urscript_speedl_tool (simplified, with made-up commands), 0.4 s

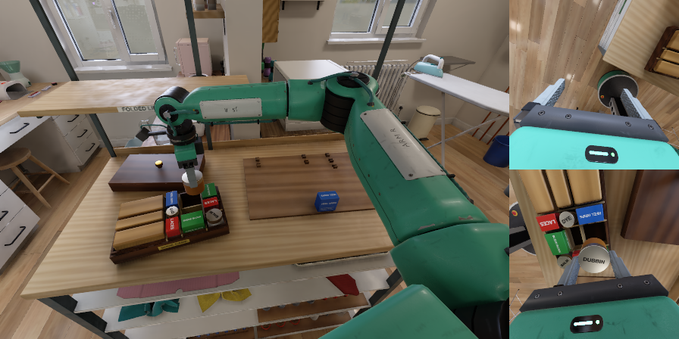R -179 401 460, 0 100 -1, -31 1 95, 57. L -579 274 168, 0 100 0, 92 0 38, 110. Base. Head -23 39. Camera 541, 0 63 77, 100 0 0

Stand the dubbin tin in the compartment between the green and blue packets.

right: speedl(in_tool([0.044, 0.010, 0.072, -0.01, 0.00, 0.02]), a=5)
right: rq_move(145)
left: speedl(in_tool([0.000, 0.001, 0.000, 0.00, 0.00, 0.00]), a=5)
left: rq_move(0)
set_base([0.000, 0.000, 0.000])
set_head([0.00, 0.00])
